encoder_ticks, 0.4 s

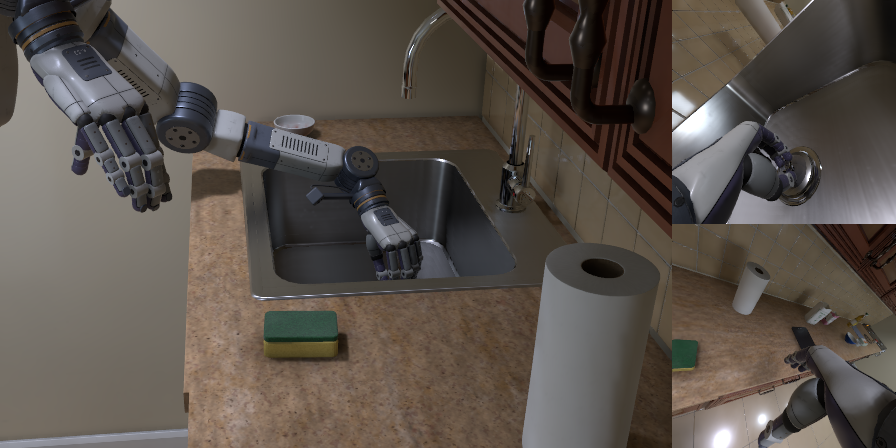R joints 91 31 -72 108 -120 96 -110, 558 -78 1209, 0 0 -100, 100 0 0, 96, tips 15 -12 123, 21 106 124, 4 106 125, -13 107 122, -28 104 102. L joints 12 37 21 43 85 -60 -88, 493 566 766, 23 -10 -97, -89 38 -25, 13, tips 15 -32 124, 21 -60 125, 4 -59 125, -12 -53 122, -28 -56 110. Torso joints 796. Camera 1230 -640 1579, -52 73 -44, 81 59 2
3083,2405,1226,3275,687,3144,796,96,15,-12,123,21,106,124,4,106,125,-13,107,122,-28,104,102,2183,2468,2283,2540,3015,1366,1042,13,15,-32,124,21,-60,125,4,-59,125,-12,-53,122,-28,-56,110,796

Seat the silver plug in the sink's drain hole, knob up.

3084,2402,1225,3271,687,3144,795,96,15,-12,123,21,106,124,4,106,125,-13,107,122,-28,104,102,2185,2466,2284,2532,3016,1367,1037,19,15,-28,124,21,-64,126,4,-62,126,-12,-57,122,-28,-60,110,796
